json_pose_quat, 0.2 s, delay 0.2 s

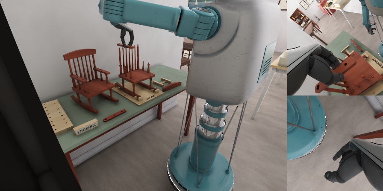R 36 -299 458, -66 -6 -75, 74 7 -67, 24, tips 15 19 124, 16 74 126, 6 43 74. L 513 228 1075, 0 -1 -100, -1 100 -1, 18, tips 15 -28 124, 23 -61 125, 7 -61 125. Base. Camera -255 811 1260, 64 -60 -49, -68 -73 0
{"right": {"position": [0.036, -0.299, 0.458], "rotation": [0.241, -0.631, -0.689, 0.263], "gripper": 0.024, "thumb": [0.015, 0.019, 0.124], "index": [0.016, 0.074, 0.126], "middle": [0.006, 0.043, 0.074]}, "left": {"position": [0.513, 0.228, 1.075], "rotation": [0.000, -0.003, 1.000, -0.003], "gripper": 0.018, "thumb": [0.015, -0.028, 0.124], "index": [0.023, -0.061, 0.125], "middle": [0.007, -0.061, 0.125]}, "base": [0.000, 0.000, 0.000]}

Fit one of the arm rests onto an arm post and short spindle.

{"right": {"gripper": 0.025, "thumb": [0.015, 0.019, 0.125], "middle": [0.006, 0.043, 0.075]}, "left": {"position": [0.514, 0.229, 1.056], "rotation": [0.015, -0.010, 1.000, -0.007], "gripper": 0.004, "thumb": [0.017, -0.050, 0.117], "index": [0.022, -0.051, 0.122], "middle": [0.006, -0.051, 0.120]}}
